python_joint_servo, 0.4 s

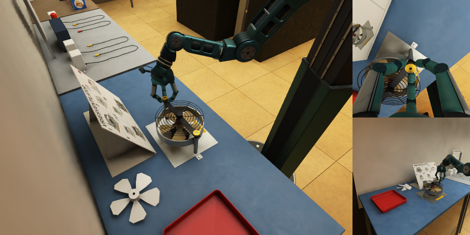R joints 0 27 80 23 -73 145, 582 35 134, -1 -1 -100, -82 -57 1, 26, tips 0 -21 153, 18 10 153, -20 12 152. Torso joints 841. Base. Camera 545 717 717, -1 -69 -72, -100 5 -4
arm.servo_j([0.009, 0.464, 1.389, 0.393, -1.283, 2.525])
arm.gripper.move(0.026)
arm.move_thumb(0.000, -0.021, 0.153)
arm.move_index(0.018, 0.010, 0.153)
arm.move_middle(-0.020, 0.012, 0.152)
torso.move(0.841)
base.move(0.000, 0.000, 0.000)

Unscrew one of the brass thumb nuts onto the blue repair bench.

arm.servo_j([-0.010, 0.445, 1.421, 0.310, -1.239, 2.663])
arm.gripper.move(0.007)
arm.move_index(0.015, 0.008, 0.153)
arm.move_middle(-0.014, 0.008, 0.153)
